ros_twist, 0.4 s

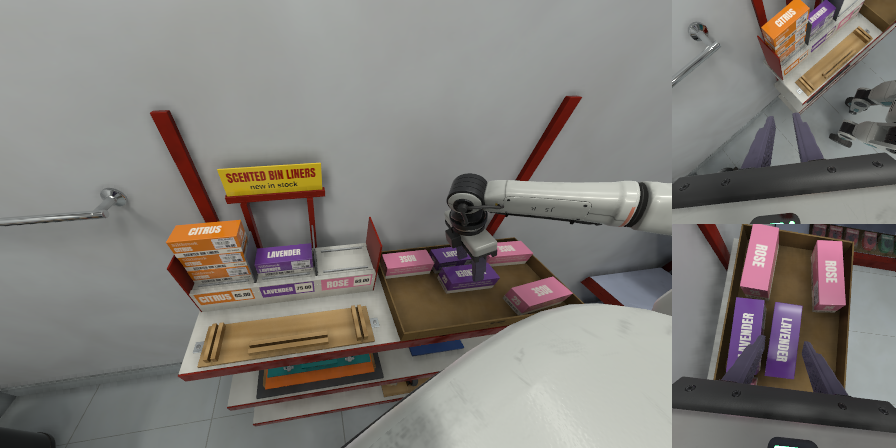R 293 -539 87, -16 -38 -91, -92 38 0, 63. L 451 300 355, 24 -35 -91, -83 -56 0, 30. Base. Head -30 41. Camera 143 -42 565, 65 -37 -66, -50 -87 0

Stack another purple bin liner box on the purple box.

right_twist: {linear: {x: -0.008, y: -0.005, z: -0.033}, angular: {x: 0.02, y: -0.01, z: 0.00}}
right_gripper: {position: 0.063}
left_twist: {linear: {x: 0.000, y: 0.000, z: 0.000}, angular: {x: 0.00, y: 0.00, z: 0.00}}
left_gripper: {position: 0.030}
cmd_vel: {linear: {x: 0.000, y: 0.000}, angular: {z: 0.000}}
head: {pan: 0.00, tilt: 0.00}
